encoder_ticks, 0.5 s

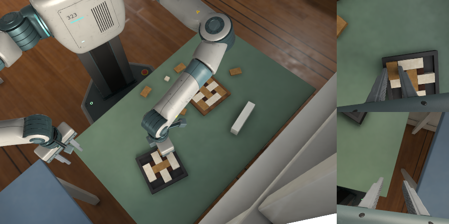R joints 101 63 -102 129 -88 85 -133, 464 -318 110, 0 0 -100, 32 -95 0, 51. L joints 94 11 -107 88 94 -74 -19, 611 -20 36, 0 0 -100, 100 -10 0, 28. Torso joints 611. Base. Camera 951 -110 1096, -40 16 -90, 54 84 -8
3194,2767,884,3517,1042,3012,535,51,3119,2170,832,3049,3123,1208,1827,28,611,0,0,2048

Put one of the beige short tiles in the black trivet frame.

3194,2767,884,3518,1042,3012,535,51,3113,2167,831,3043,3119,1211,1825,22,611,0,0,2048
